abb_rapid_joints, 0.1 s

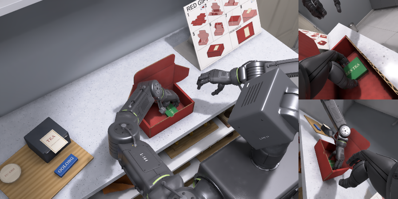R joints 115 83 -139 128 48 -12 31, 452 -229 992, 28 24 -93, 71 59 37, 48, tips 12 9 105, 17 70 106, 4 70 105, -11 71 102, -23 72 92. L joints 74 2 -101 56 112 -44 -49, 531 -120 869, 0 0 -100, 0 100 0, 46, tips 13 -8 105, 18 -66 105, 3 -66 105, -11 -66 102, -23 -63 92. Torso joints 767. Base. Camera -105 446 2021, 50 -36 -79, -58 -81 1
T_ROB_R: MoveAbsJ [114.6,83.1,-138.8,128.1,48.2,-11.8,31.4], vmax, fine, tool0;
T_ROB_R: g_MoveTo 48.5;
T_ROB_R: Set_thumb [12.1,9.0,104.6];
T_ROB_R: Set_index [17.2,69.9,105.6];
T_ROB_R: Set_middle [3.6,70.2,104.9];
T_ROB_R: Set_ring [-10.8,70.6,102.3];
T_ROB_R: Set_little [-23.1,72.1,92.1];
T_ROB_L: MoveAbsJ [74.5,2.0,-100.8,56.0,111.6,-43.7,-49.3], vmax, fine, tool0;
T_ROB_L: g_MoveTo 45.7;
T_ROB_L: Set_thumb [13.0,-8.1,104.7];
T_ROB_L: Set_index [17.6,-66.2,105.1];
T_ROB_L: Set_middle [3.3,-66.5,105.4];
T_ROB_L: Set_ring [-10.9,-66.1,101.8];
T_ROB_L: Set_little [-22.8,-62.8,92.0];
Set_torso [767.3];
Set_base [0.0,0.0,0.0];

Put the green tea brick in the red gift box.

T_ROB_R: MoveAbsJ [114.0,83.0,-138.5,128.0,47.4,-11.6,32.1], vmax, fine, tool0;
T_ROB_R: Set_thumb [12.2,9.3,104.2];
T_ROB_R: Set_index [17.4,70.6,105.5];
T_ROB_R: Set_ring [-10.8,70.0,102.4];
T_ROB_R: Set_little [-23.0,72.1,92.1];
T_ROB_L: MoveAbsJ [74.1,2.0,-101.0,55.9,111.4,-43.3,-49.4], vmax, fine, tool0;
T_ROB_L: g_MoveTo 31.1;
T_ROB_L: Set_thumb [12.4,-21.2,103.7];
T_ROB_L: Set_index [17.5,-58.8,104.1];
T_ROB_L: Set_middle [3.2,-62.4,104.9];
T_ROB_L: Set_ring [-10.7,-63.6,101.4];
T_ROB_L: Set_little [-22.7,-62.6,92.0];
Set_torso [768.7];
Set_base [0.0,0.1,0.0];
